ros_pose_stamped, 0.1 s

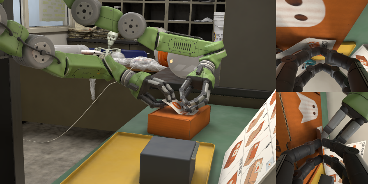R 506 113 99, 92 -20 -34, 32 -13 94, 0, tips 18 -6 144, 18 5 146, -18 6 146, -18 -5 145. L 575 88 91, -24 -73 -64, 96 -28 -3, 0, tips 18 2 144, 18 -8 145, -18 -3 145, -18 7 145. Base. Camera 669 -995 369, -23 95 -22, 97 24 3
right_pose: {position: {x: 0.5060, y: 0.1127, z: 0.0987}, orientation: {x: 0.652, y: 0.495, z: 0.373, w: 0.437}}
right_gripper: {position: 0.0000}
right_thumb: {thumb_x: 0.0185, thumb_y: -0.0064, thumb_z: 0.1441}
right_index: {index_x: 0.0184, index_y: 0.0047, index_z: 0.1465}
right_middle: {middle_x: -0.0184, middle_y: 0.0062, middle_z: 0.1461}
right_ring: {ring_x: -0.0184, ring_y: -0.0047, ring_z: 0.1454}
left_pose: {position: {x: 0.5753, y: 0.0883, z: 0.0906}, orientation: {x: 0.722, y: 0.548, z: -0.348, w: 0.241}}
left_gripper: {position: 0.0000}
left_thumb: {thumb_x: 0.0178, thumb_y: 0.0024, thumb_z: 0.1441}
left_index: {index_x: 0.0184, index_y: -0.0078, index_z: 0.1447}
left_middle: {middle_x: -0.0184, middle_y: -0.0033, middle_z: 0.1450}
left_ring: {ring_x: -0.0184, ring_y: 0.0068, ring_z: 0.1447}
base: {forward: 0.0000, left: 0.0000, turn_left: 0.000}

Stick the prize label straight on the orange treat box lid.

right_pose: {position: {x: 0.5065, y: 0.1131, z: 0.0985}, orientation: {x: 0.652, y: 0.496, z: 0.371, w: 0.437}}
right_thumb: {thumb_x: 0.0184, thumb_y: 0.0032, thumb_z: 0.1392}
right_index: {index_x: 0.0184, index_y: -0.0087, index_z: 0.1402}
right_middle: {middle_x: -0.0184, middle_y: -0.0122, middle_z: 0.1362}
right_ring: {ring_x: -0.0184, ring_y: 0.0134, ring_z: 0.1355}
left_pose: {position: {x: 0.5748, y: 0.0877, z: 0.0830}, orientation: {x: 0.722, y: 0.548, z: -0.348, w: 0.241}}
left_thumb: {thumb_x: 0.0189, thumb_y: -0.0223, thumb_z: 0.1281}
left_index: {index_x: 0.0184, index_y: 0.0301, index_z: 0.1185}
left_middle: {middle_x: -0.0184, middle_y: 0.0331, middle_z: 0.1166}
left_ring: {ring_x: -0.0184, ring_y: -0.0295, ring_z: 0.1183}
base: {forward: 0.0001, left: -0.0001, turn_left: 0.000}
